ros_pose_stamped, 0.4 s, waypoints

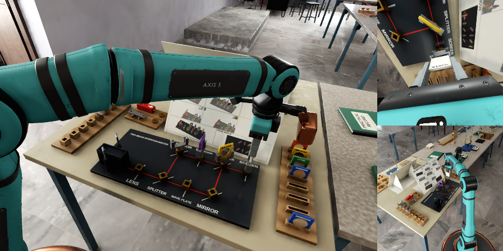R 714 -338 136, 0 0 -100, 96 28 0, 49. Base. Camera 200 -468 580, 64 47 -61, 61 -79 3
pose: {position: {x: 0.7142, y: -0.3376, z: 0.1358}, orientation: {x: 0.600, y: 0.800, z: 0.002, w: 0.001}}
gripper: {position: 0.0488}
base: {forward: 0.0000, left: 0.0000, turn_left: 0.000}

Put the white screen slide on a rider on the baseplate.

pose: {position: {x: 0.7138, y: -0.3377, z: 0.1312}, orientation: {x: 0.599, y: 0.801, z: 0.001, w: 0.001}}
gripper: {position: 0.0392}
